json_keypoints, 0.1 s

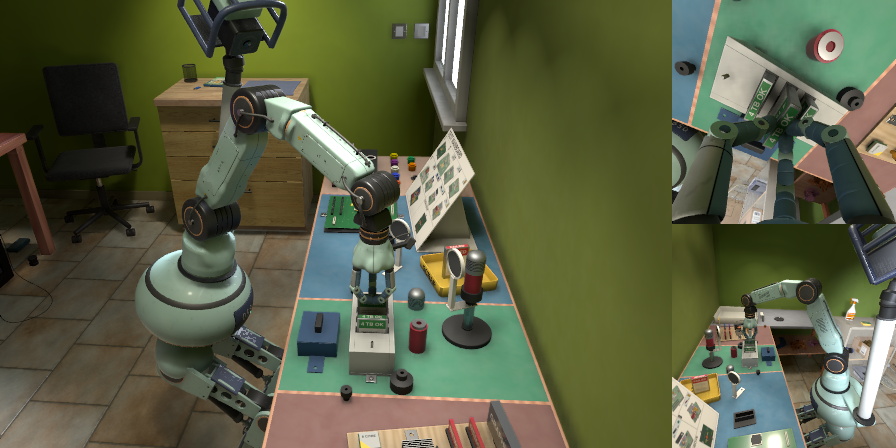R 437 -235 135, 0 0 -100, 14 -99 0, 8, tips 0 -17 145, 7 7 143, -7 7 143. Base. Camera 557 -1151 820, -19 86 -48, 98 20 -2
{"arm": {"points": [437.9, -234.9, 254.9, 435.4, -221.2, 135.0, 439.3, -248.8, 134.9], "thumb": [0.0, -17.1, 144.7], "index": [6.7, 6.6, 143.1], "middle": [-6.7, 6.5, 142.9]}, "base": [0.0, 0.0, 0.000]}

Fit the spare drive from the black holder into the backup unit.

{"arm": {"points": [438.1, -235.0, 228.9, 434.6, -215.2, 109.0, 440.1, -254.7, 108.9], "thumb": [0.0, 15.9, 121.1], "index": [-6.3, -18.4, 126.1], "middle": [2.5, -18.5, 128.8]}, "base": [0.0, 0.2, 0.000]}
